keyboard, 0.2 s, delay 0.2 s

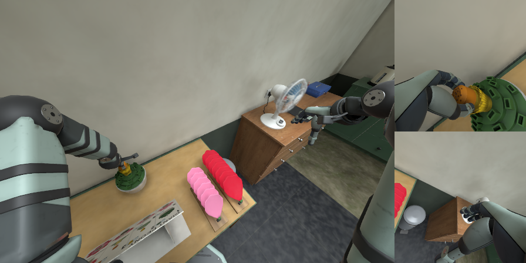R 345 304 307, 0 100 0, 3 0 100, 81, tips 13 -10 103, 18 89 104, 3 90 105, -11 90 102. L -387 607 358, 0 100 0, 66 0 -75, 34, tips 13 -22 105, 20 -68 105, 5 -68 106, -9 -33 56. Base. Camera 825, 0 71 71, 100 0 0

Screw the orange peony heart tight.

L> f1 e21 x17 thumb 1 -9 -4 index 0 5 -1 middle 0 4 -1 ring 0 0 -2
